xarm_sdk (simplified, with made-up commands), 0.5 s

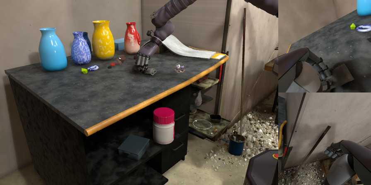R 560 73 1078, 0 0 -100, 100 0 0, 114, tips 15 -24 137, 21 109 141, 4 109 141, -13 110 136, -28 111 118. L 279 858 807, 11 18 -98, 70 -71 -5, 5, tips 13 -28 139, 21 -48 142, 4 -48 141, -13 -43 136, -28 -45 121. Camera -882 823 1182, 91 4 -41, 3 -100 -3
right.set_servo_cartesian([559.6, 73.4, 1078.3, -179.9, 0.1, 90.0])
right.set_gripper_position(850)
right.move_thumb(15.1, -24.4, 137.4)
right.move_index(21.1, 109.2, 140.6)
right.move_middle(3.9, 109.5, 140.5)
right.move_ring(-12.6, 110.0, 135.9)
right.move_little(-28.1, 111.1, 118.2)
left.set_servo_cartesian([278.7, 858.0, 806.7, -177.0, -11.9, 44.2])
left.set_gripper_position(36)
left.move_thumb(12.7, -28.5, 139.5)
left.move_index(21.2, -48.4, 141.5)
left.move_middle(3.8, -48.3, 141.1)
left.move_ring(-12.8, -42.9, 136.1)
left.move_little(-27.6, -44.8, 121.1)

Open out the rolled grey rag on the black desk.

right.set_servo_cartesian([559.7, 73.4, 1078.2, -180.0, 0.0, 90.0])
left.set_servo_cartesian([272.7, 863.8, 847.8, -177.0, -11.9, 44.2])
left.set_gripper_position(0)
left.move_thumb(16.6, -46.3, 134.5)
left.move_index(19.4, -38.5, 137.3)
left.move_middle(4.3, -41.4, 137.9)
left.move_ring(-12.6, -42.1, 135.6)
left.move_little(-27.6, -44.7, 121.1)
